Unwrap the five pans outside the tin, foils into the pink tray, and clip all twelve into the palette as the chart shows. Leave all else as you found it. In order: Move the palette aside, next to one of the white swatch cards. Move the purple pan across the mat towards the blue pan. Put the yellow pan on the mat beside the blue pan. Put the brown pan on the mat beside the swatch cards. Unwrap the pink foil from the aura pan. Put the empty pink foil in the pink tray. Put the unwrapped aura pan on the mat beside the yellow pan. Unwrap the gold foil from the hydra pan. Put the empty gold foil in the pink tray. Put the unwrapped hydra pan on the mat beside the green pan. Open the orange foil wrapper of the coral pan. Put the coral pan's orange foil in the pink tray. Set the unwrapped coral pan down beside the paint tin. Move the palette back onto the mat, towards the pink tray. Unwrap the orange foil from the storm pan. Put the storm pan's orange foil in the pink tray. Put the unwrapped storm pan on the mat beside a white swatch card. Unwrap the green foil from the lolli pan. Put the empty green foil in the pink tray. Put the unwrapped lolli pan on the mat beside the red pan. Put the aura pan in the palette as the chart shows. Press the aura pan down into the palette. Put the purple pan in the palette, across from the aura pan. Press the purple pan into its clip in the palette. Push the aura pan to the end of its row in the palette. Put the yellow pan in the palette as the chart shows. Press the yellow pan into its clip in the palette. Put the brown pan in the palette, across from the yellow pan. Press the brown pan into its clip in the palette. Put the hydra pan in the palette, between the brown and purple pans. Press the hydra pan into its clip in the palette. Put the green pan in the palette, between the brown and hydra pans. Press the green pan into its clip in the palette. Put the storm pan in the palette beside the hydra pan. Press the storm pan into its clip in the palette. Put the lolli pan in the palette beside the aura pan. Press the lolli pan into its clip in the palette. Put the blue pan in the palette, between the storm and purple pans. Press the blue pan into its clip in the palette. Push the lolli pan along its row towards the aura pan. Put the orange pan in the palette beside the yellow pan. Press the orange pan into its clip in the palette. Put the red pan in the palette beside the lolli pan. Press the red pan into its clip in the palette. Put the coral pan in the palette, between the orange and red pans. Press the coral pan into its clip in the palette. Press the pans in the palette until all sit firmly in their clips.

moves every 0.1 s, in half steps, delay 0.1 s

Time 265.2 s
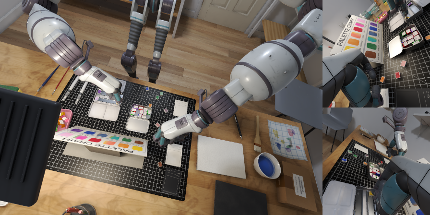C561 R477653339518598492588480456000t529555600i526560654m508554593e378630441 L534651292503598478597502523009t524463633i526421636m509446592e635545372

L452488426507482505500e439496451
L447488440506484503500e442490457
L455490461504488503500
L469492473
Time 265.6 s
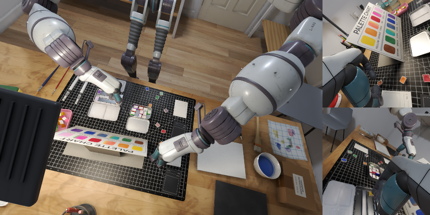C561 R476653338518598492588480456000t529555600i526560654m508554593e378630441 L528650277502599486594503535009t524463633i526421636m509446592e624547364

L486496487500498500500
L495498496500498500500
hold
hold
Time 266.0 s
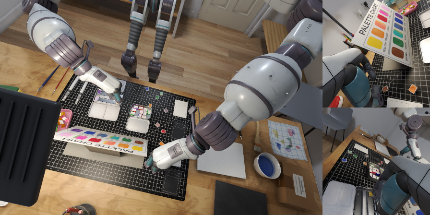C561 R477653339518598492588480456000t529555600i526560654m508554593e378630441 L524649274502599487592503538009t524463633i526421636m509446592e620546361

R498502496 L499516503
R497504495 L498534505498498501500
R499506494 L498552505
R501506497 L499552503497498499500e486514492
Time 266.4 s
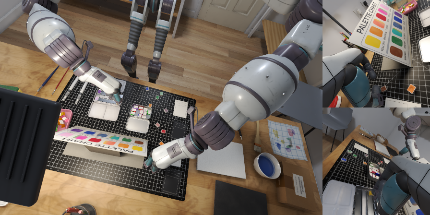C561 R476653338518598492588480456000t529555600i526560654m508554593e378630441 L524652274502599487592503539009t524463633i526421636m509446592e620548361

R500508500 L500546500
R499508503 L501530497
R499510503 L502518499
R500512504
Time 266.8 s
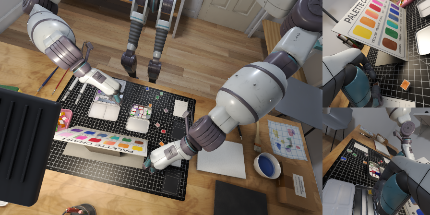C561 R476654338518598492588480456000t529555600i526560654m508554593e379630441 L524661274502599486592504540009t524463633i526421636m509446592e618551359

R500510504
R500512504
R501512502
R500508500
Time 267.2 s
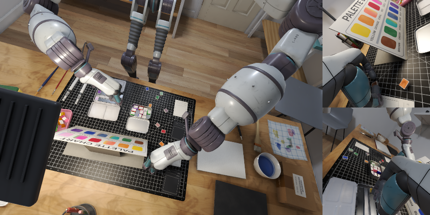C561 R476656339518598492588480456000t529555600i526560654m508554593e379631442 L524662274502599486592504540009t524463633i526421636m509446592e618552359

hold
hold
hold
Lt500499500i501504500
Lt500497500i501506500
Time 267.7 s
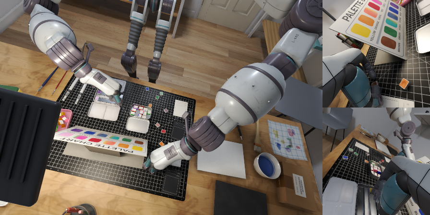C561 R476656339518598492588480456000t529554600i526560654m508554593e379631442 L524662274502599486592504540009t524463633i526421636m509446592e618552359

hold
Lt500496500i501506500
Li501506500
Lt500497500i501506500
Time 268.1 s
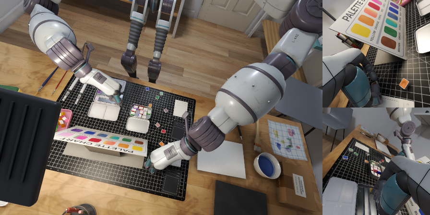C561 R476656339518598492588480456000t529554600i526560654m508554593e379631442 L524662274502599486592504540002t524459634i527428636m509446592e618552359

Lt500501499i500501499
Lt500498499i500502498m500500499
Lt500497498i500503497m500500496
Lt500496498
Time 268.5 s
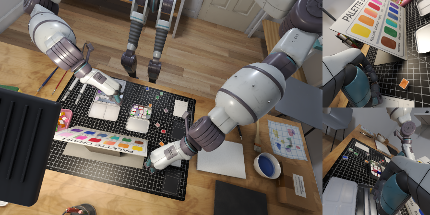C561 R476656339518598492588480456000t529554600i526560654m508554593e379631442 L524662274502599486592504540001t524459633i527430636m509446592e618552359

R499498503 L502490499t501495498i501505498m500500496
R499478503 L502472499m500500496
R485464510500498500500 L509460511503500501500m500500496
R461464528500496500500 L521460534m500500496
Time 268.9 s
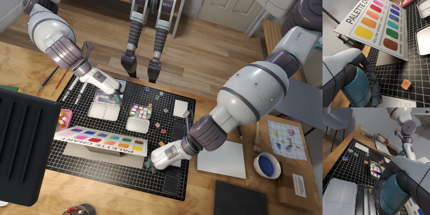C561 R476653339518598492588480456000t529554600i526560654m508554593e378631442 L524658274502599486592504540001t524459633i528431636m509446586e618551360

R437476546500494500500 L532474562505502502500e552470535
R422484557500492500500 L538488586507504501500m500500496e561480544
R420490558500492500500 L519496597510506501500e552484540
R428494551502494499500 L483498598515510503500e529490523
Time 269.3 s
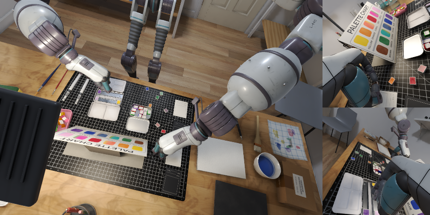C561 R463649348518598492590480460000t529554600i526560654m508554593e369625450 L531654288502599489592503538001t524459633i528431636m509446582e628545366

R443494541502494499500 L450490592518512504500m500499498
R456500529 L436492590520512503500
R475500516 L430488584519512501500
R490500508501498502500 L428490585522512502500e472494479
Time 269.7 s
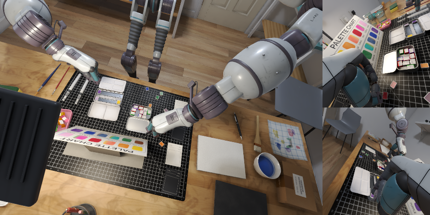C561 R452648356519598492591479463000t529554600i526560654m508554593e360619461 L521652308499600500595501531001t524459633i528431636m509445579e631544369

L424496581525514500500e460500469
L418502575530516500500e449512462
L413508571533518498500e440528458
L411504567534520500500e433532457
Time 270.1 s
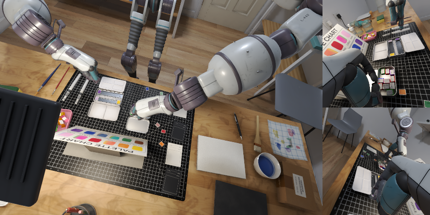C561 R451648357518598493591480464000t529554600i526560654m508554593e359619462 L506651325501598518598495521001t524459633i528431636m509445579e624544363

L411506567534520500500e423536456
L414510568533520498500e420540458
L420508562530518500500e422538463
L430508555527516499500
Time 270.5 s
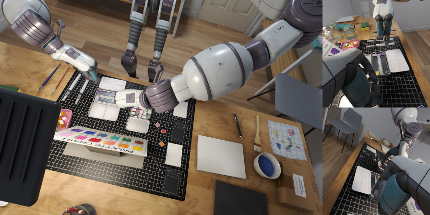C561 R451648357518598493591480464000t529554600i526560654m508554593e359618461 L489652340507592539599491505001t524459633i528431636m509445579e609550354

L446506543522512499500
L460504531515508498500
L477504520509504500500
hold
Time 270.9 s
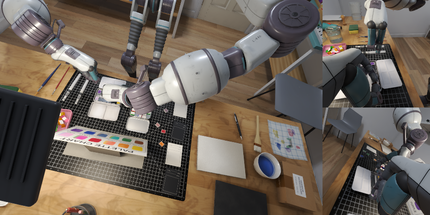C561 R451648357518598493591480464000t529554600i526560654m508554593e359619461 L478653349511585551599489496001t524459633i528431636m509445579e597557349

R500500500
L500498500
hold
L500506500
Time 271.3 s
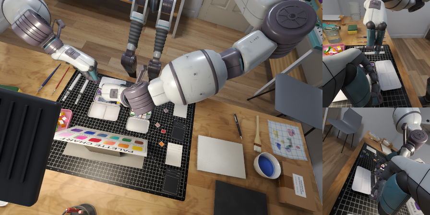C561 R451648357518598493591480464000t529554600i526560654m508554593e359619461 L478653349511585551599490496001t524459633i528431636m509445579e595558349

L500520500
L500530500e493512499
L499528498
L501518497498500501500
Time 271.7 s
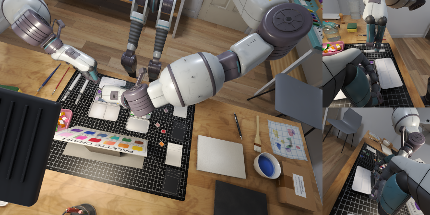C561 R451648357518598493591480464000t529554600i526560654m508554593e359619461 L478657349511585552599490496001t524459633i528431636m509445579e595559349

L503510501
hold
hold
hold
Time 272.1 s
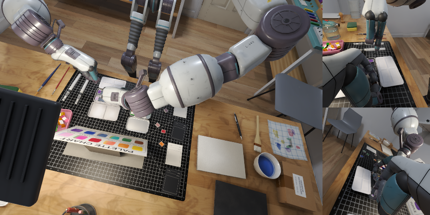C561 R451648357518598493591480464000t529554600i526560654m508554593e359618461 L478658349511585551599490496001t524459633i528431636m509445579e594561349

Lt500497499i500502499
Lt500501500i500501500
Li500499500
hold
Lt500501500i500498500m500500501
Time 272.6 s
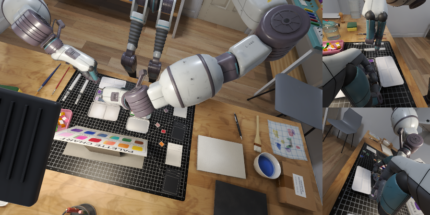C561 R451648357518598493591480464000t529554600i526560654m508554593e359618461 L478658349511585551599490496002t524460633i527431636m509445579e595561349

Lt500504500i499493500m500501506
Lt500506500i499491500m500502509
Lt500504500i499493499m500501509
Lt500501500m500500507
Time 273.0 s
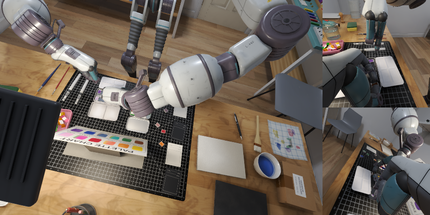C561 R451648357518598493591480464000t529554600i526560654m508554593e359618461 L478658349511585551599490496008t524463633i527424636m509446585e595561349

Lt500498500m500499505
L500490500498500501500
L500474500494500501500
L511464503487498501500
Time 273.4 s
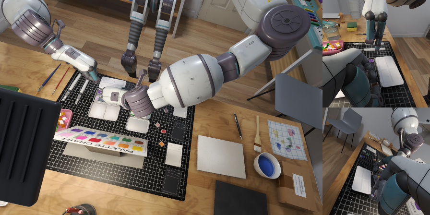C561 R451648357518598493591480464000t529554600i526560654m508554593e359618461 L478658349510586551599490496010t524463633i526421635m509446592e595560349

L528468510480498502500e543444511
R508500498500502500500 L549476514472496504500e563442523
R522500495 L563484518468496504500e574436530
R542500488500504500500 L572488522465494503500e575436536
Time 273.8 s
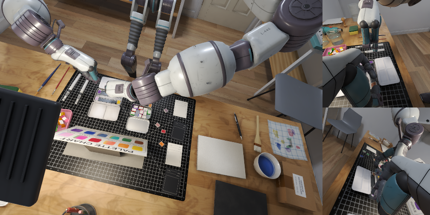C561 R452648357519598493591480463000t529554600i526560654m508554593e359619461 L483652350508592539600491499009t524463633i526421635m509446592e603550352

R556504485500506500500 L574492523465494503500e582458546
R567500481500508500500 L573490521465496503500e593484556
R576502481500508500500 L574492523465496503500e598510567
R576508481500508500500 L574494523465496503500e598520574
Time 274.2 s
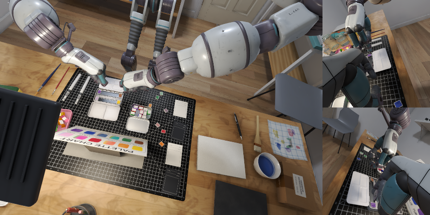C561 R462648354519598492589480460000t529554600i526560654m508554593e365623456 L498650353505599515600495505009t524463633i526421635m509446592e620542361

R563512481 L574494523464494501500e594520579
R546518488 L572494522464494501500
R532520492500502500500 L569496521467496502500
R518514495 L565496519469496501500
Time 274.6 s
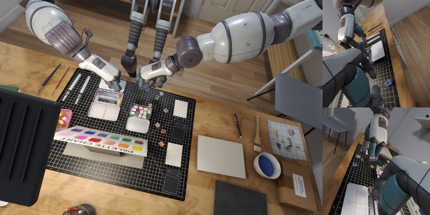C561 R475650350518598492588480457000t529554600i526560654m508554593e373629449 L513649357502599490600499510009t524463633i526421635m509446592e640546377

R508506498 L557498516473496501500
L543498513478498501500
L530500509484498500500
L519500505489498501500
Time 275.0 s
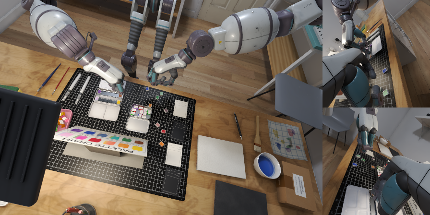C561 R478652349518598492588480456000t529554600i526560654m508554593e375631448 L524648359501596471599503512009t524463633i526421635m509446592e654552394

L508500502496500500500
hold
hold
hold
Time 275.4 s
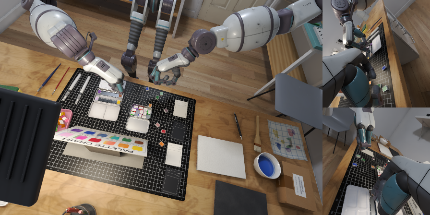C561 R478652349518598492588480456000t529554600i526560654m508554593e375631448 L527648360501594467599504513009t524463633i526421635m509446592e656553398

R502508499 L498518496
R502514499 L499536494499502498500
R501516497 L499552489
R498510496 L499554487500502500500
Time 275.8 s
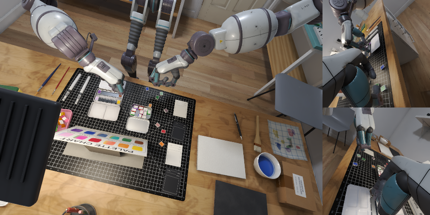C561 R478653349518598492588480456000t529554600i526560654m508554593e375631448 L526651359501594467599503512009t524463633i526421635m509446592e655554397

R499508498 L500546488500502500500e486514483
R499510498 L501532493e491508487
R498512496 L500516496
R498516496500500500500 L499508498
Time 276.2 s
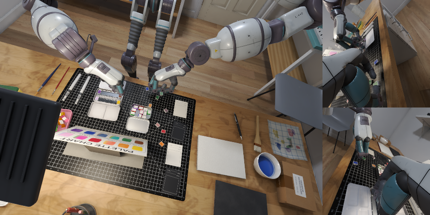C561 R478654349518598492588480456000t529554600i526559654m508554593e375631448 L526660357501594466599503511009t524463633i526421635m509446592e653557393

R498518496i500501500
R498520496
hold
Ri499502501
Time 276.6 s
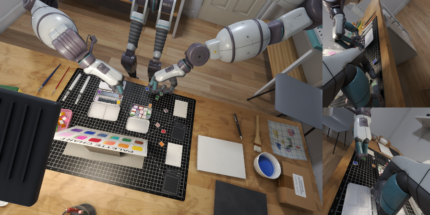C561 R478655349519598492587479456000t529554600i526559653m508554593e375632449 L526661357501594466599503511009t524463633i526421635m509446592e652558393

Rt501501500
hold
hold
Lt500499500i500501500
